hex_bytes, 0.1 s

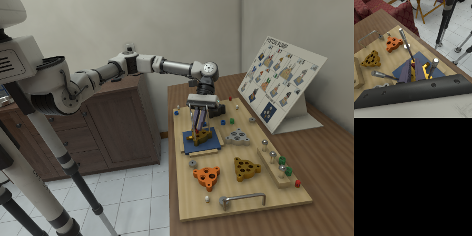R 3 411 595, -36 61 -70, -89 0 46, 11. Base. Camera 504, -9 52 85, 99 17 0

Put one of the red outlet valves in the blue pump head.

7F7804821800800800ED0800800800
